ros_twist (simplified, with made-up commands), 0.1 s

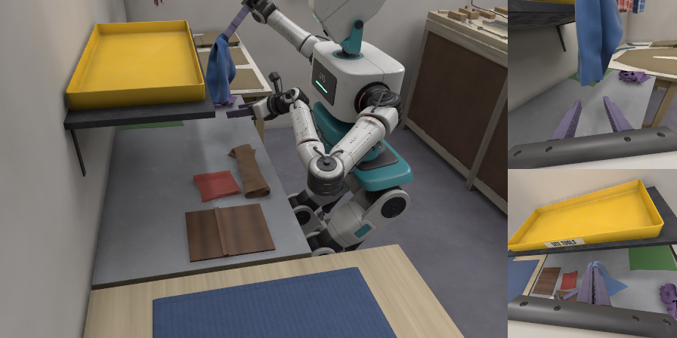R 439 -140 389, 68 27 -69, -1 -93 -37, 3. L 430 -53 150, 58 -70 -41, -77 -64 0, 54. Base. Camera 657 1172 756, -19 -80 -56, -97 22 1

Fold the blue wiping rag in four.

right_twist: {linear: {x: 0.000, y: 0.000, z: 0.000}, angular: {x: 0.00, y: 0.00, z: 0.00}}
right_gripper: {position: 0.001}
left_twist: {linear: {x: -0.008, y: -0.127, z: 0.007}, angular: {x: -0.49, y: -0.41, z: 0.02}}
left_gripper: {position: 0.055}
cmd_vel: {linear: {x: 0.000, y: 0.000}, angular: {z: 0.00}}
